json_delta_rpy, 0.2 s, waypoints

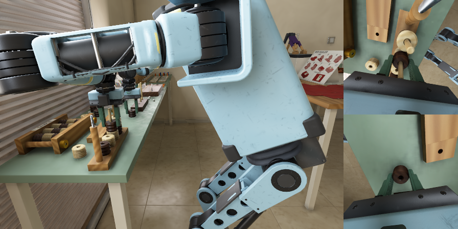R 509 -194 810, 0 -1 -100, 95 32 0, 41. L 416 117 868, 0 0 -100, -95 -31 0, 41. Base. Camera -5 670 1109, 30 -90 -32, -95 -30 -5

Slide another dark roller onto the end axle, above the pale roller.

{"right": {"position": {"x": -0.1, "y": 0.1, "z": 0.1}, "rotation": {"roll": 0.0, "pitch": 0.0, "yaw": -0.1}, "grip": 0.26}, "left": {"position": {"x": 0.2, "y": 0.1, "z": 0.2}, "grip": 0.51}, "base": {"forward": 0.0, "left": -0.1, "turn_left": 0.0}}
